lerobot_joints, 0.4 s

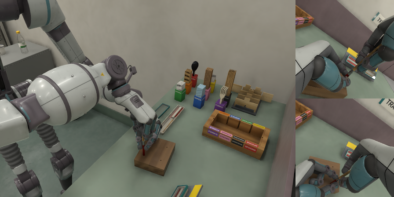R joints 87 6 -94 103 35 -92 96, 582 237 150, 0 0 -100, 100 3 0, 3, tips 20 41 153, 24 73 155, 9 56 79. L joints -4 23 5 116 57 -27 43, 578 246 83, 47 -81 -35, -87 -50 0, 0, tips 22 -45 153, 24 -69 155, 9 -56 78. Torso joints 533. Camera 976 -158 706, -56 59 -58, 73 68 0
{"right_j1.pos": 87.4, "right_j2.pos": 6.5, "right_j3.pos": -94.3, "right_j4.pos": 102.9, "right_j5.pos": 35.1, "right_j6.pos": -91.9, "right_j7.pos": 95.9, "right_grip.pos": 3, "right_thumb_x.pos": 20.2, "right_thumb_y.pos": 40.7, "right_thumb_z.pos": 153.1, "right_index_x.pos": 24.4, "right_index_y.pos": 73.2, "right_index_z.pos": 154.8, "right_middle_x.pos": 8.8, "right_middle_y.pos": 55.6, "right_middle_z.pos": 79.4, "left_j1.pos": -3.6, "left_j2.pos": 23.4, "left_j3.pos": 4.8, "left_j4.pos": 115.7, "left_j5.pos": 57.0, "left_j6.pos": -27.5, "left_j7.pos": 42.9, "left_grip.pos": 0, "left_thumb_x.pos": 21.9, "left_thumb_y.pos": -45.3, "left_thumb_z.pos": 153.1, "left_index_x.pos": 24.5, "left_index_y.pos": -68.8, "left_index_z.pos": 154.8, "left_middle_x.pos": 8.6, "left_middle_y.pos": -55.5, "left_middle_z.pos": 78.4, "t1.pos": 532.7}

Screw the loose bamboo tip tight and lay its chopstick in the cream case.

{"right_j1.pos": 92.9, "right_j2.pos": 14.6, "right_j3.pos": -98.5, "right_j4.pos": 104.0, "right_j5.pos": 45.9, "right_j6.pos": -57.8, "right_j7.pos": 56.1, "right_grip.pos": 4, "right_thumb_x.pos": 20.7, "right_thumb_y.pos": 38.8, "right_thumb_z.pos": 153.1, "right_index_x.pos": 23.8, "right_index_y.pos": 76.0, "right_index_z.pos": 154.9, "right_middle_x.pos": 8.8, "right_middle_y.pos": 54.2, "right_middle_z.pos": 89.7, "left_j1.pos": -3.6, "left_j2.pos": 23.5, "left_j3.pos": 4.8, "left_j4.pos": 115.6, "left_j5.pos": 57.2, "left_j6.pos": -27.3, "left_j7.pos": 42.8, "left_grip.pos": 0, "left_thumb_x.pos": 24.2, "left_thumb_y.pos": -56.9, "left_thumb_z.pos": 149.3, "left_index_x.pos": 26.7, "left_index_y.pos": -55.8, "left_index_z.pos": 150.2, "left_middle_x.pos": 8.6, "left_middle_y.pos": -55.5, "left_middle_z.pos": 78.3, "t1.pos": 533.2}
